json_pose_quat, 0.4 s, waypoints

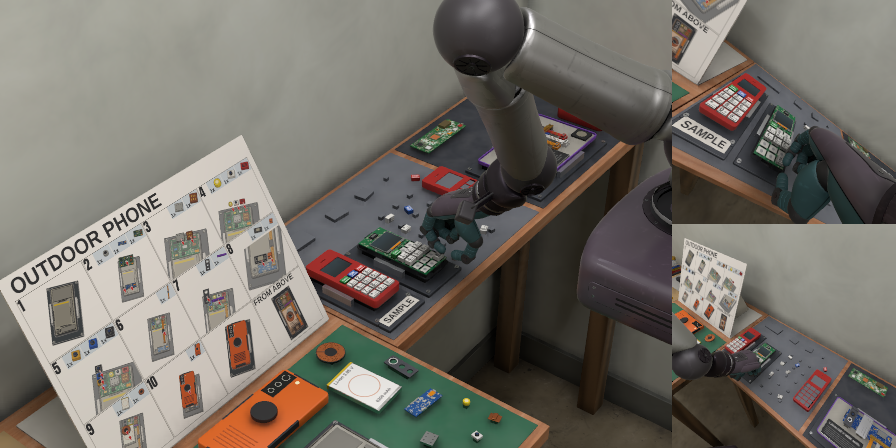R 411 37 33, 2 0 -100, 100 -7 2, 4, tips 18 33 106, 18 60 110, 7 43 74, -10 40 66, -21 39 60. Base. Camera -334 1189 1071, 52 -62 -58, -78 -63 -2
{"arm": {"position": [0.411, 0.037, 0.033], "rotation": [0.005, 0.731, 0.683, 0.007], "gripper": 0.004, "thumb": [0.018, 0.033, 0.106], "index": [0.018, 0.060, 0.110], "middle": [0.007, 0.043, 0.074], "ring": [-0.010, 0.040, 0.066], "little": [-0.021, 0.039, 0.060]}, "base": [0.000, 0.000, 0.000]}

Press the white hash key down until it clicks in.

{"arm": {"position": [0.442, 0.006, 0.046], "rotation": [0.031, 0.886, 0.458, -0.058], "gripper": 0.005, "index": [0.018, 0.062, 0.109]}}
